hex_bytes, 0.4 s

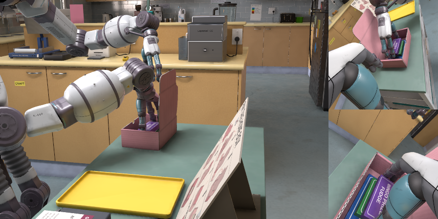R -62 434 1388, 6 100 1, 32 -3 95, 119, tips 22 -12 152, 30 128 154, 6 129 154. L -65 293 1670, 0 100 0, -29 0 96, 119, tips 21 13 152, 30 -130 153, 5 -130 155. Base. Camera 1269, 0 26 97, 100 2 0

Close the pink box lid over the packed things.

80F6E95108008008001BB7FE86180980977380980077E8007936EE7D985C7D2A071B97FF7978077FC8A580E7FF87E800800800800
